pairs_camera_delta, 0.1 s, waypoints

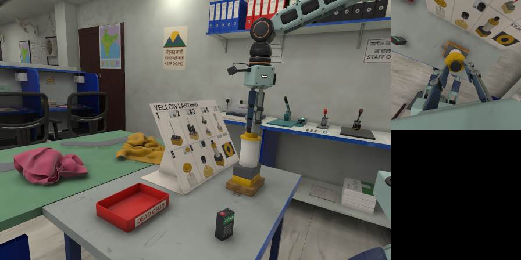R 185 -17 716, -5 97 22, -10 -22 97, 45. Base. Camera 337, 6 -98 -21

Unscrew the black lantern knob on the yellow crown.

position x=+0 y=-1 z=+1 rotation rx=+0.1 ry=-0.1 rz=+0.3 grip=-45 | base forward=+0 left=+0 turn_left=+0.0
